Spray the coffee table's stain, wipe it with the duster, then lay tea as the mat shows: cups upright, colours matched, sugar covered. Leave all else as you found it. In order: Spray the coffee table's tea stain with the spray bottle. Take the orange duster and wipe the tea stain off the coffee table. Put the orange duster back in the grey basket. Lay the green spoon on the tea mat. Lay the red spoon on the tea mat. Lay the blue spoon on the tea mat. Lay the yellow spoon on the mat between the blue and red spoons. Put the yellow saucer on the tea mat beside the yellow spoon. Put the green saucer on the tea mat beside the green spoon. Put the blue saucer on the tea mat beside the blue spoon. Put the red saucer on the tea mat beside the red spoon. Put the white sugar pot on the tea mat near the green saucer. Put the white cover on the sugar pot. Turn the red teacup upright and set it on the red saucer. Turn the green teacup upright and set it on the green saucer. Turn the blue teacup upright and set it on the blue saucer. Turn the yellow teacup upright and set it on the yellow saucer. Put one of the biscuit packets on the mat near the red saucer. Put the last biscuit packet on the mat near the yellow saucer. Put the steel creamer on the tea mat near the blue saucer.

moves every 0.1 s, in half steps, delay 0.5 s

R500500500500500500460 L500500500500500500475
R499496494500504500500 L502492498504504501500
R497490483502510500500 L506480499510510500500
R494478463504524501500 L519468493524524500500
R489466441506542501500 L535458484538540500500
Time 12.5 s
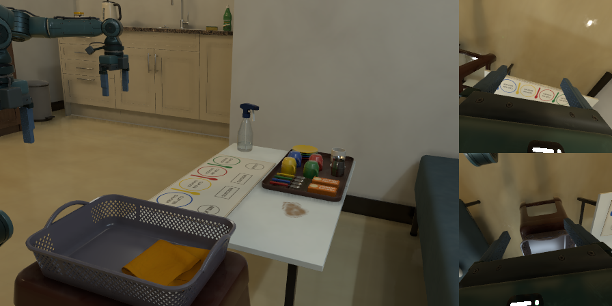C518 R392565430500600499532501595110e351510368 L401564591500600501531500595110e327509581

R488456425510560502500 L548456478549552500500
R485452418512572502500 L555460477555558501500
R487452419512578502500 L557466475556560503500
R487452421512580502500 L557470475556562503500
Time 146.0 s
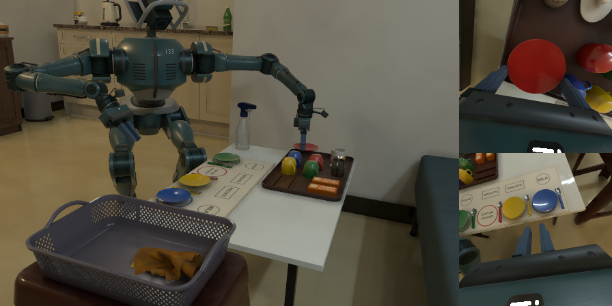C518 R424598563565571473462499408017e316553596 L585626654504600499479500402107e547544716

L383508439499462501500
L384512438500462500500
Re500502500 L386516439501462501500e516494408
L384520440501460501500e510492397
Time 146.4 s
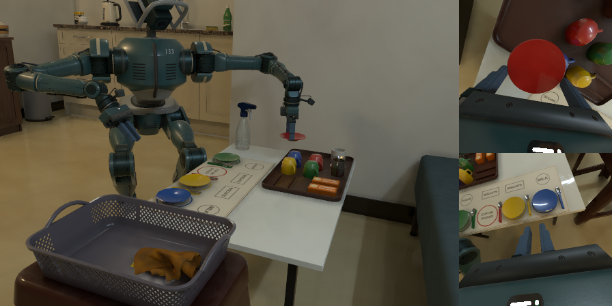C518 R424598563565571473462499408017e316553596 L565611644504600500498500400107e547543716

L388520442500460500500e503494390
L386526442500462500500
L390528440499464501500
L390532440499466501500
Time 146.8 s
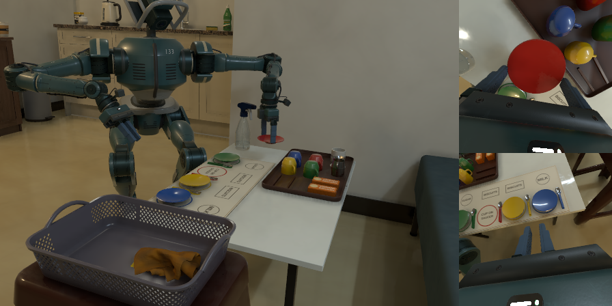C518 R424598563565571473462499408017e316553596 L540612631504600501525500403107e551543704

L391536442500468500500
L397538448500472500500e451520385
L419542459499480501500
L443542469499486501500
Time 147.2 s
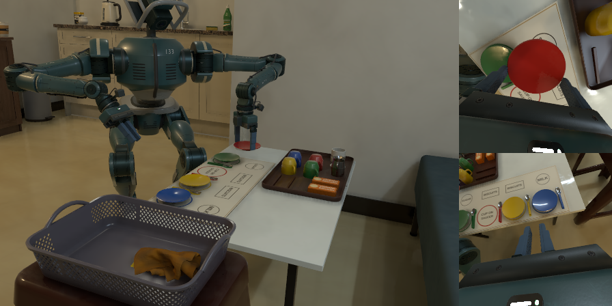C518 R424597563565571473462499408017e316553596 L519616620504600502548500412107e551543680

L470538484
L492530494
L500522500
L500514500500500500510
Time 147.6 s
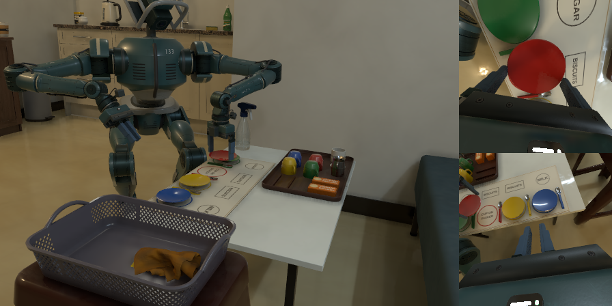C518 R424598563565571473462499408017e316554596 L493625606503600503569500427107e543547654

L501506499
hold
hold
hold
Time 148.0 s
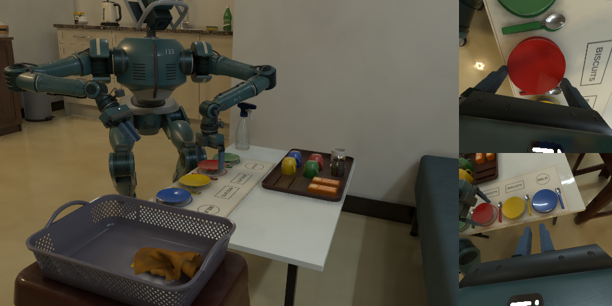C518 R424597563565571473462499408017e316554596 L485633602502600503573500432107e538552646

hold
hold
L493492493
L489480486
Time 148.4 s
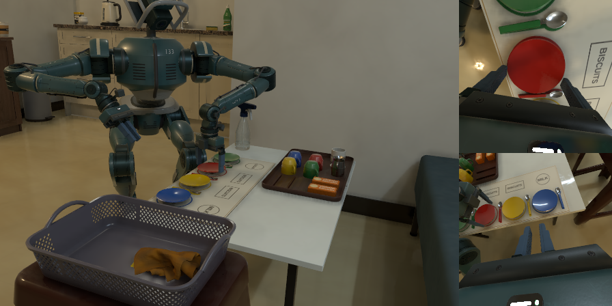C518 R424597563565571473462499408017e316554596 L485635602502600503573500432110e538553646

L507464484500502497500
L538452493501504496500
L576456511504508493500
L607466528506510492468e542468568
L622474537506512492500e542472579
L623478541507512490500e535478578
L623482544509512489500e528486576
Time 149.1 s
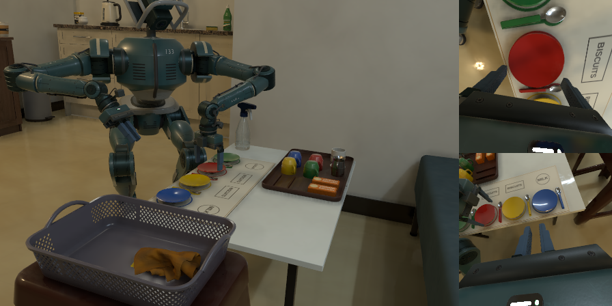C518 R424598563565571473462499408017e316554596 L484632600503600503573500432110e537551645

L624484543509514489500e524490578
L626486544507516487500e520492576
L624488543507516487500e513494569
L626488544509514486500e508496565
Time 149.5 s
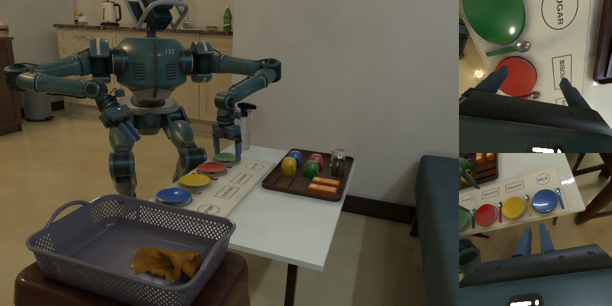C518 R424598563565571473462499408017e316554596 L505623604509599505568498427101e545545658

L626488544509514486500e506500559
L626490544509516486500e503500557
L623492544509516486500e500500548
L624494545509516486500e500502542
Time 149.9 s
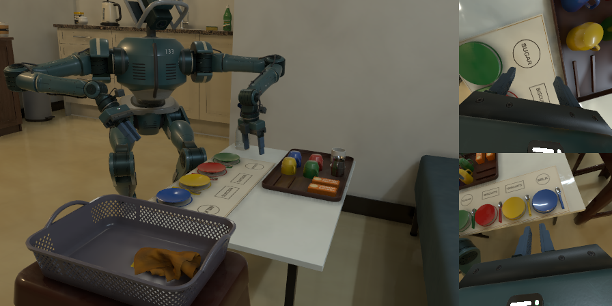C518 R424597563565571473462499408017e316553596 L531619614518598509560497420078e551542674

L623494544507516487500e499504535
L624496543507514487500e499502530
L623496544506514489500e500502523
L624500545506512489500e499502513
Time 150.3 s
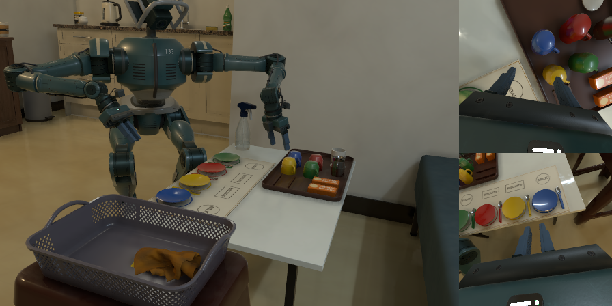C518 R424598563565571473462499408017e316553596 L558617623528595513550497414078e552542687

L623502544506512489500
L609508538504510490500
L590512531504508493500
L562514520503506494500
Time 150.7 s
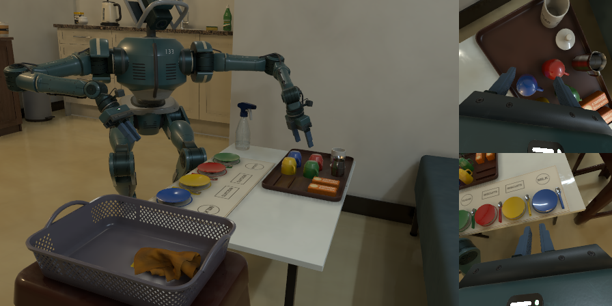C518 R424598563565571473462499408017e316553596 L584616632538591514540498409078e552542695

L537514509
L514510503
hold
hold
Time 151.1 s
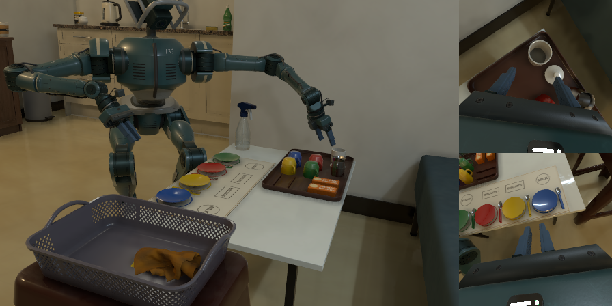C518 R424597563565571473462499408017e316553596 L610616642545588515533499405078e552543696

hold
hold
L500510497
L501520496
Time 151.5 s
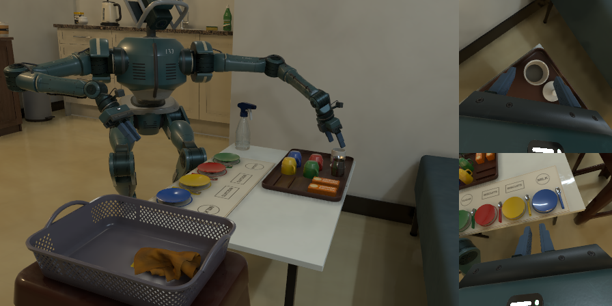C518 R424598563565571473462499408017e316553596 L619619645548587515530500405078e552544694

L507534499500502500500
L513542501
L514542503
L510532501500500500473
L508522503
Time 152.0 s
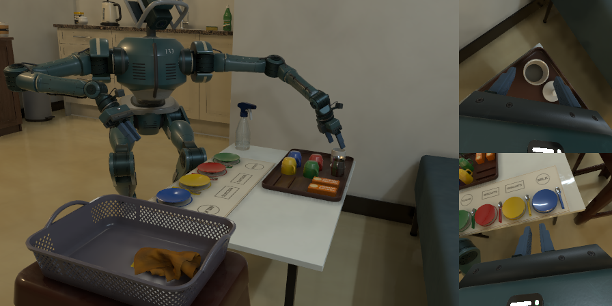C518 R424598563565571473462499408017e316553596 L619620644548587515530500405078e552544693

L506514503
L503508500
hold
hold
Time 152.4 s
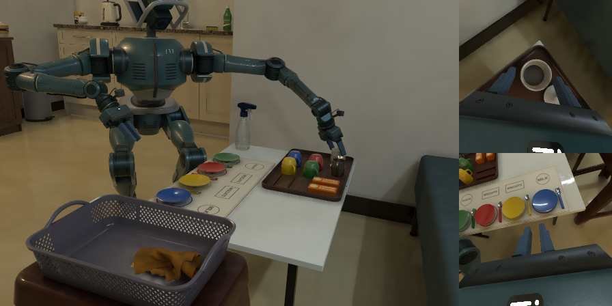C518 R424598563565571473462499408017e316553596 L621629645548587515529500404078e552547689

L500490500500500500492
L496472499
L473448493500498500500
L443434486500496500500
L414436479500496500500
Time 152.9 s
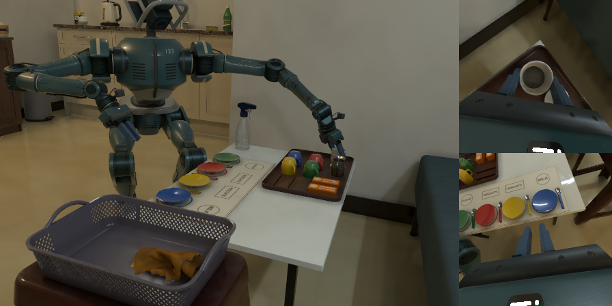C518 R424597563565571473462499408017e316553596 L622631645548587515529500404058e552548687

L391444476500494500500
L380458473501494501500
L374468470501492501500
Re501500499 L371482470501492501500e501490487
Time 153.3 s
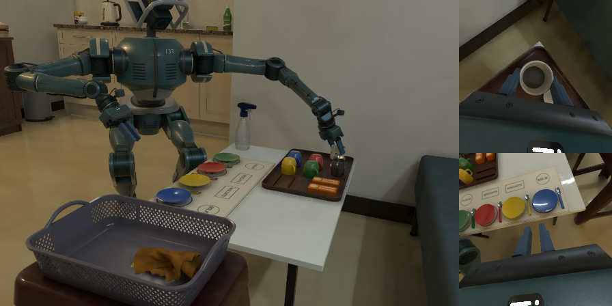C518 R424598563565571473462499408017e316553596 L620625644548587515530500405058e552546690

L370492469500492500500
L370502469500492500500
L369514470501492501500
L371524470501492501500
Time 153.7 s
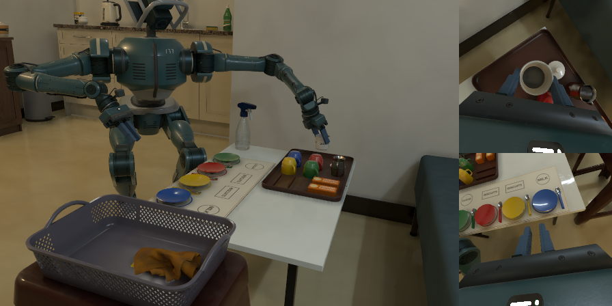C518 R424598563565571473462499408017e316553596 L602614640548586516533499406058e551543699

L374530470501492501500
L378540472501492501500e493504408
L387546474
L408552479500496500500
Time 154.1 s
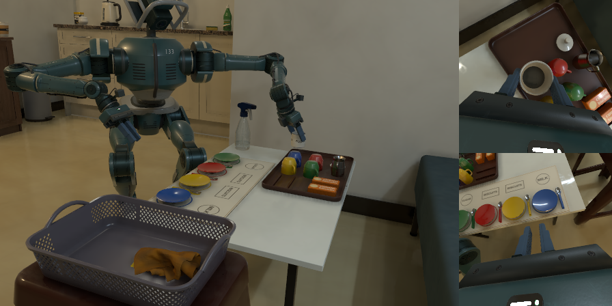C518 R424598563565571473462499408017e316553596 L572611633547586519538499408058e552542695

L438550486
L469542491
L489532497
L499524499
